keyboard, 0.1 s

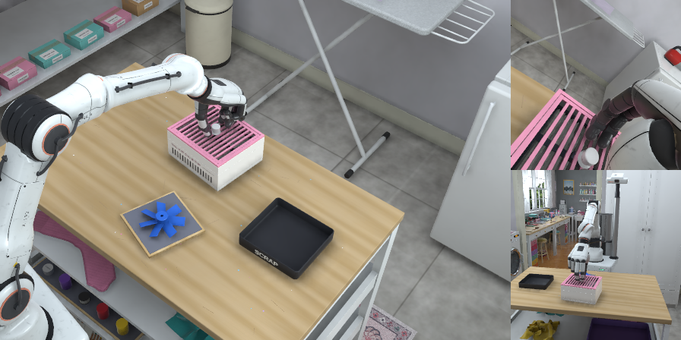R -39 1195 1333, 1 100 0, 68 -1 73, 42, tips 22 36 177, 34 98 178, 9 99 178, -14 57 94, -30 55 85. Base. Camera 1318, 4 71 70, 100 -6 0

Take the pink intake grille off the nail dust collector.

> x7 thumb 0 2 0 index 0 -1 0 middle 0 -1 0
